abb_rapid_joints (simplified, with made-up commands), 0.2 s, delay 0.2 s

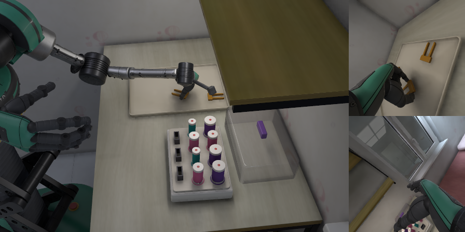R joints 53 41 1 139 52 -86 115, 466 -157 506, 51 84 -16, 84 -53 -10, 96, tips 15 -12 123, 21 106 124, 4 106 125, -13 107 122, -28 104 102. L joints 44 23 -12 70 -17 -110 64, 529 443 29, -32 7 -94, -17 -99 -2, 22, tips 15 -19 124, 15 -68 125, 7 -44 67, -10 -41 60, -22 -40 54. Torso joints 223. Base. Camera 790 -550 946, -21 67 -71, 96 27 -3
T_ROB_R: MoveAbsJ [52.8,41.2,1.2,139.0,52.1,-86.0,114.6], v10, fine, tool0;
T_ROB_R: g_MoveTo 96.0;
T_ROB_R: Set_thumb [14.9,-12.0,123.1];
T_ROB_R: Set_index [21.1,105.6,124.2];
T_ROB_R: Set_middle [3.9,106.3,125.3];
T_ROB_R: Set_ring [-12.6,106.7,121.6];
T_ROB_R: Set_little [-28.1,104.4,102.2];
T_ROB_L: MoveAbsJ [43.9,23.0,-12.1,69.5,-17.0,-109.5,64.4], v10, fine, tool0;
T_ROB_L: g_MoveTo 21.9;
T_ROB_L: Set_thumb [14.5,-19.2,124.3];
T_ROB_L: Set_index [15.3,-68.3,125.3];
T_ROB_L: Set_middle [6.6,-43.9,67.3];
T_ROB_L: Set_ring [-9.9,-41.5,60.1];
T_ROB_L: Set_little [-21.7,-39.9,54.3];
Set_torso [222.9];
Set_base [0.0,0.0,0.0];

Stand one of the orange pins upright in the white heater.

T_ROB_R: MoveAbsJ [52.9,41.2,1.2,139.0,52.1,-86.0,114.6], v10, fine, tool0;
T_ROB_L: MoveAbsJ [41.4,20.0,-10.4,82.4,-20.8,-110.5,75.1], v300, fine, tool0;
T_ROB_L: g_MoveTo 7.1;
T_ROB_L: Set_thumb [14.5,-24.2,123.3];
T_ROB_L: Set_index [16.0,-63.1,124.3];
T_ROB_L: Set_middle [6.6,-43.9,68.3];
T_ROB_L: Set_ring [-10.0,-41.0,60.8];
T_ROB_L: Set_little [-21.1,-40.1,54.9];
